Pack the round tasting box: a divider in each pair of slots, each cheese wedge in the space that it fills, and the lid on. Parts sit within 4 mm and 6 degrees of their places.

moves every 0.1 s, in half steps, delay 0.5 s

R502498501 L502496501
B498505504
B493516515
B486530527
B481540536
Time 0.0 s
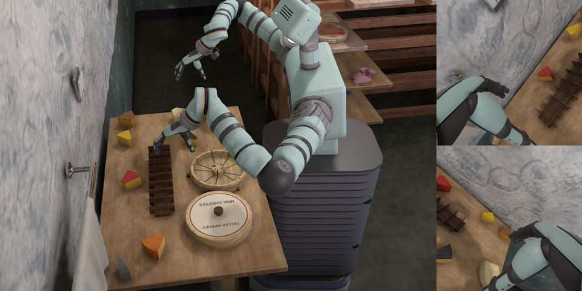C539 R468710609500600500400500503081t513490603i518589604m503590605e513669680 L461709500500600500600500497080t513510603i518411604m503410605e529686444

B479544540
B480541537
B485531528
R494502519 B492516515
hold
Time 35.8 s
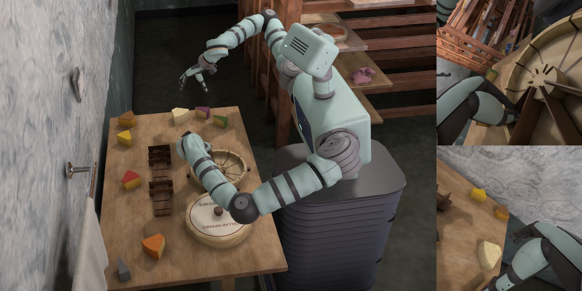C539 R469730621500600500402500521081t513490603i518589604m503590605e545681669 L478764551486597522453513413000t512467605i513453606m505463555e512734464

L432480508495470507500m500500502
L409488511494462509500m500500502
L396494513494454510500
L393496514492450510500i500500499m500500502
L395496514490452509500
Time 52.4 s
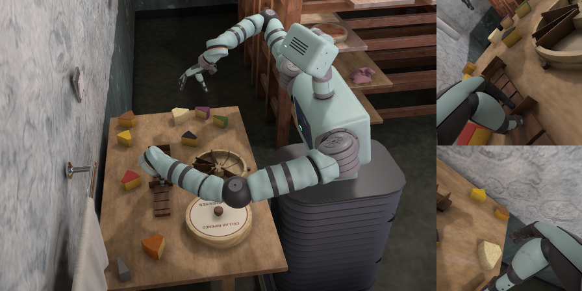C539 R469730621500600500402500521081t513490603i518589604m503590605e545681669 L443766527500600500513500401007t513475605i513447606m505464562e507722468

L505480498t500495500
L513464501t500497499i500504499
L538448507502504501500t501494497i501507497m500500498
L568440512503508499500m500500497
L597456517503512499500t501492497i502509497e517488442
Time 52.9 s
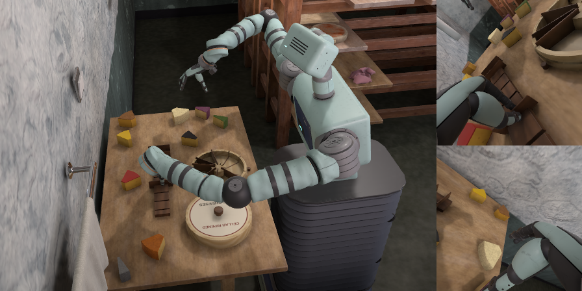C539 R469730621500600500402500521081t513490603i518589604m503590605e545681669 L443766527500600500513500401000t513468605i514455606m505464562e507722468

L619480521503514499500i501508498m500500497
L627494522501516498500m500500497
L629496523501516498500
L628498525503516497500
L626498524503516497500t501492498m500500498
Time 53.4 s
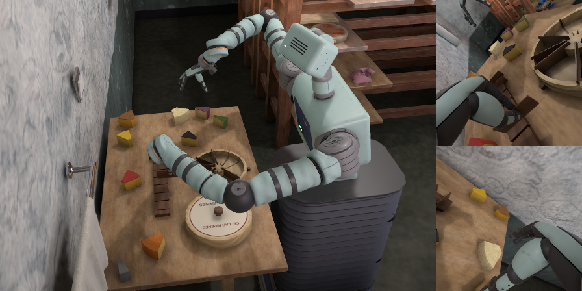C539 R469730621500600500402500521081t513490603i518589604m503590605e545681669 L453754530499600501509501400000t513467604i514456605m505464560e508719461

L619500521501514496500
L602500519501512496500
L570502513503508499500
L538506507501506498500
L518504503
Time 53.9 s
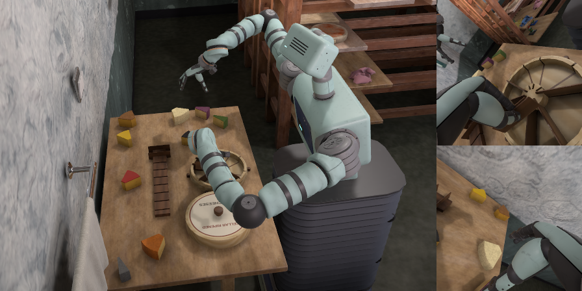C539 R469730621500600500402500521081t513490603i518589604m503590605e545681669 L487753536499600502494502400000t513468604i514457606m505464557e514720448

hold
hold
hold
L503502497504500501500
L501506496
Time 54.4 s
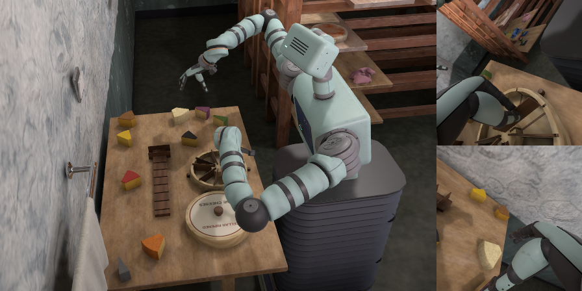C539 R469730621500600500402500521081t513490603i518589604m503590605e545681669 L507755540500600503486503401000t513468605i514457606m505464555e516721445

L501508496502502501500
L503508499
L504508501
L503506503
L502504501
L501502496
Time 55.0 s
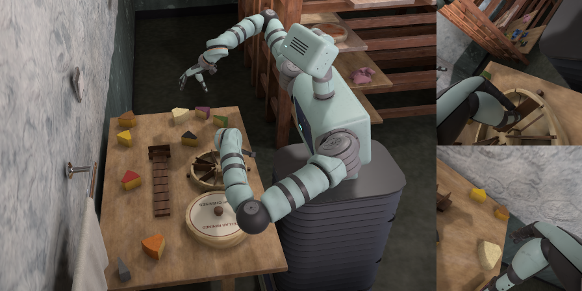C539 R469730621500600500402500521081t513490603i518589604m503590605e545681669 L507756540500600504486504401000t513468605i514457606m505464555e516723445

L501502496504500500500
L503502497
L503502497504500500500
hold
hold
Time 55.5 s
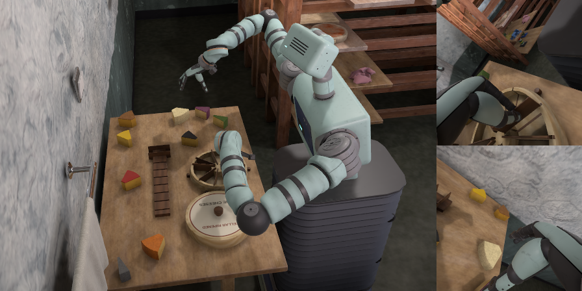C539 R469730621500600500402500521081t513490603i518589604m503590605e545681669 L507758541500600504485504401000t513468605i514457606m505464555e517725445

L501504498503498499500
L499514497
L501516498503500499500
L503514499t502491497i501506498m500499499
L503508499
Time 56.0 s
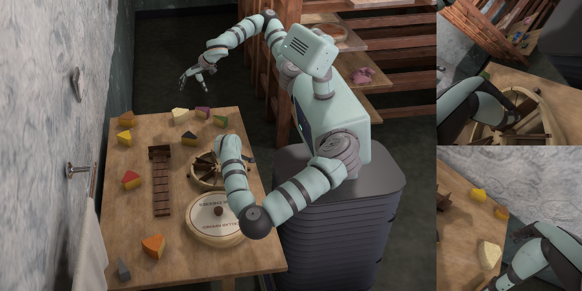C539 R469730621500600500402500521081t513490603i518589604m503590605e545681669 L507759540500600508485508401000t513468605i514457606m505464555e518727444

hold
hold
hold
R503498497
R504500491494502498500
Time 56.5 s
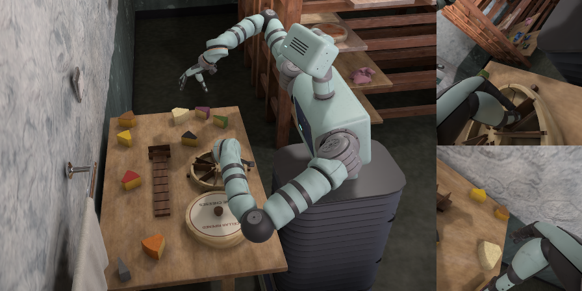C539 R469730621500600500402500521081t513490603i518589604m503590605e545681669 L507763540501600510486510401000t513468605i514457606m505463555e520730444

R503502482487504495500
R505504472482504491500
R506506464477506489500
R507506455469510486500
R511506446462512481500
R512504436456514476500
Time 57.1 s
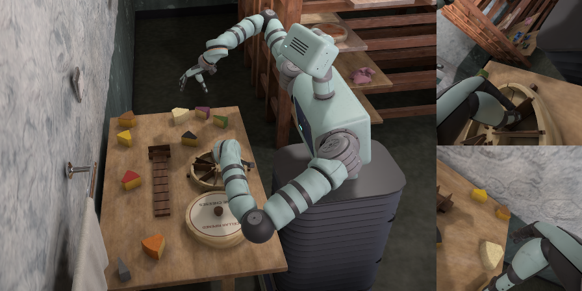C539 R469730620502600496403502522081t513490603i518589604m503590605e544681669 L507763540501600509486510401000t513468605i514457606m505463554e520730444

R510498431453518473500
R509490424448522469500
R507482417442526462500e465504486
R504472413440530457500
R501460412436536451500
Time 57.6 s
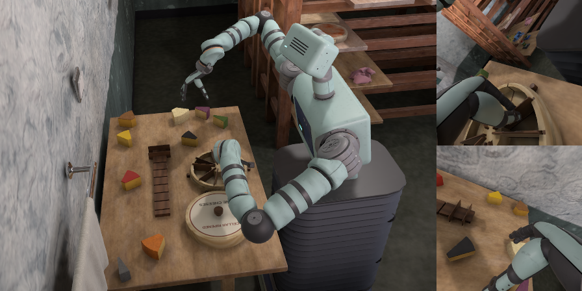C539 R471733607515593467407524527081t513490603i518589604m503590605e540682668 L507763540501600509486510401000t513468605i514457606m505463554e520730444

R494452412434540444500
R482442415433542437500e457514479
R470434424431544430500e456516476
R458430432430546421500e456524476
R446432442431548414500e458526477
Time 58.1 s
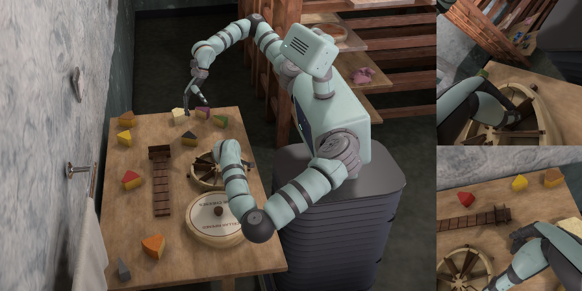C539 R472727583527554421431568523081t513490603i518589604m503590605e532684665 L507763540501600509486510401000t513468605i514457606m505463554e520730444

R433436456432548406500e458530475
R422444469430546399500e461528474
R412462478431544393500e460534471
R407478489433542387500e462534470
R406500497432538383500e463540468
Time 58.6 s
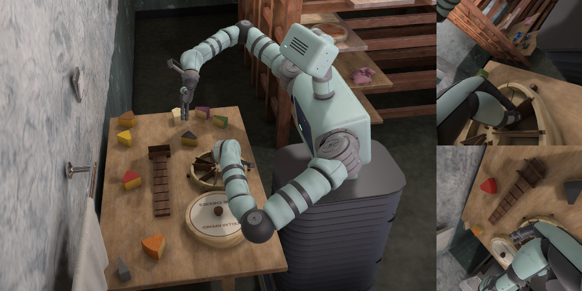C539 R463709561498482402494598482081t513490603i518589604m503590605e521688660 L507764540501600509486510401000t513468605i514457606m505463554e520730444

R410520499434534379500e466540467
R418540502436532380500e466542465
R421548509442534387500e472534467
R424548530465544404500e480520475
R435534556499548433500e489500485
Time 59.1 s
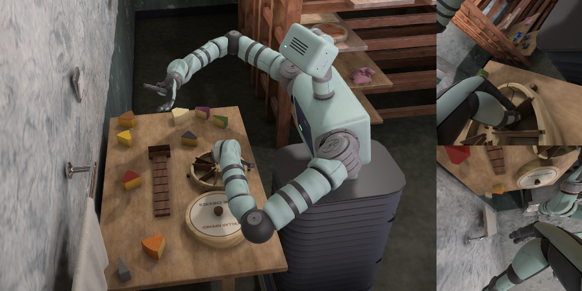C539 R436698556428467439550537422081t513490603i518589604m503590605e510696653 L507763540501600509486510401000t513468605i514457606m505463554e520730444

R455518575528544455500e496486494
R476506583542534465500e499478497
R494502579544524466500e501476498
R511504569540514464500e500478496
R525518555534506458500e497486492
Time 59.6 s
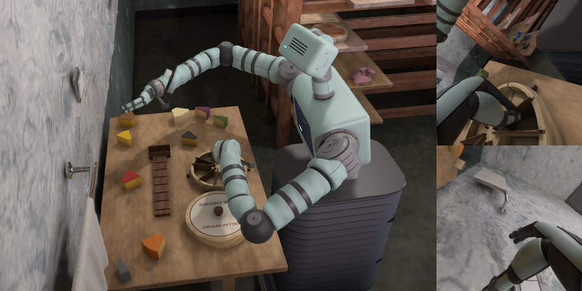C539 R412712562410534473510456411081t513490603i518589604m503590605e503704645 L507763540501600509486510401000t513468605i514457606m505463554e520730444

R535536536526498450500e488490482
R543556511517492442500e479500470
R547562491507488440500
R549556479498484445500
R549546474496482451500
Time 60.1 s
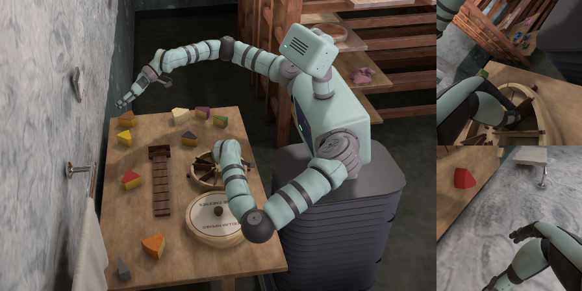C539 R409717584426566512478493403081t513490603i518589604m503590605e503698645 L507763540501600510486510401000t513468605i514457606m505463554e520730444

R544534475494482457500
R542522476492484465500
R537514478492484471500e485506473
R530510484493486476500e487504473
R523504485494488483500e490506477
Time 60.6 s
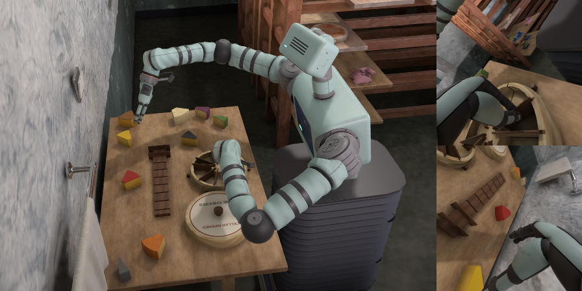C539 R422733584467594512491510401081t513490603i518589604m503590605e499698639 L507764540501600510486510401000t513468605i514457606m505463554e520730444

R520500488494490487500
R514500493497494492500
R508498497499498497500
hold
hold
